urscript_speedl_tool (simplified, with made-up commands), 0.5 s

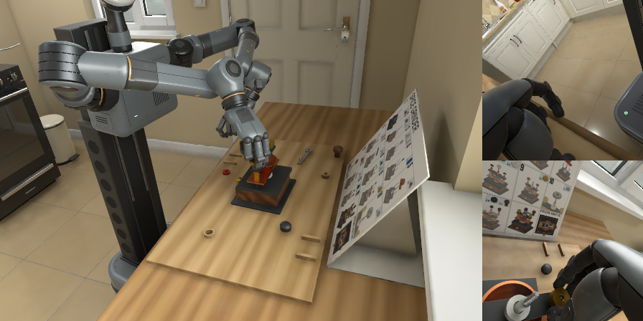R 5 459 758, 0 100 0, 45 0 -89, 21, tips 17 28 124, 25 66 125, 6 65 125, -13 40 67. L -57 559 1091, 0 100 1, 78 -1 63, 30, tips 17 -15 108, 27 -78 109, 6 -44 74, -13 -40 66. Base. Camera 610, -3 52 85, 100 7 0

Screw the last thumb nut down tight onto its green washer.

right: speedl(in_tool([0.001, 0.002, 0.000, 0.00, 0.00, 0.59]), a=5)
right: rq_move(248)
right: set_thumb([0.004, 0.039, -0.014])
right: set_index([-0.002, -0.020, -0.007])
right: set_middle([0.000, -0.016, -0.007])
right: set_ring([0.000, -0.001, -0.010])
left: speedl(in_tool([0.000, 0.000, 0.000, 0.00, 0.00, 0.00]), a=5)
left: rq_move(175)
left: set_thumb([0.000, 0.000, 0.000])
left: set_index([0.000, 0.000, 0.000])
left: set_middle([0.000, 0.000, 0.000])
left: set_ring([0.000, 0.000, 0.000])
set_base([0.000, 0.000, 0.002])
